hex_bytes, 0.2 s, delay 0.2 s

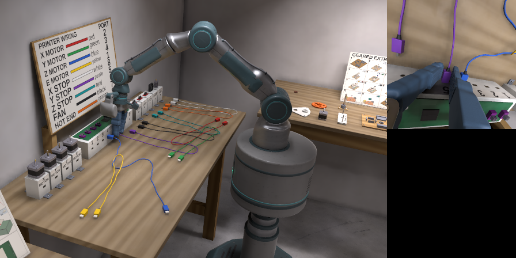R -274 817 1608, -7 98 -20, -32 -21 -92, 19. Base. Camera 1701, 3 43 90, 100 -7 0

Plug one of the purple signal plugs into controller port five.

89977F7158038097D4B63800800800
